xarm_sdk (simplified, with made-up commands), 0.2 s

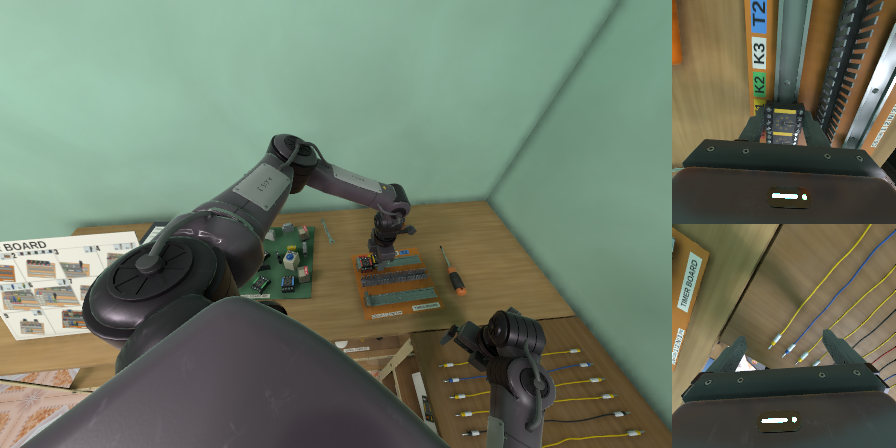R 432 -102 59, 0 0 -100, 0 -100 0, 110. L 531 241 35, 0 0 -100, -63 -78 -1, 51. Base. Head 43 48. Camera 114 55 713, 49 46 -75, 68 -73 0
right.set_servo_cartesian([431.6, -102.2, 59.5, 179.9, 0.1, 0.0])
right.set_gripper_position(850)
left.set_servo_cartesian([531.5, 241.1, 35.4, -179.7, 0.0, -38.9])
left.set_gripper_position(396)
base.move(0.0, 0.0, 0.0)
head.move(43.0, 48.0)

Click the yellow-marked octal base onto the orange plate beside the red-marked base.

right.set_servo_cartesian([431.5, -102.1, 59.5, 179.9, 0.1, 0.0])
left.set_servo_cartesian([529.7, 242.0, 30.4, -179.8, -0.1, -39.1])
left.set_gripper_position(321)
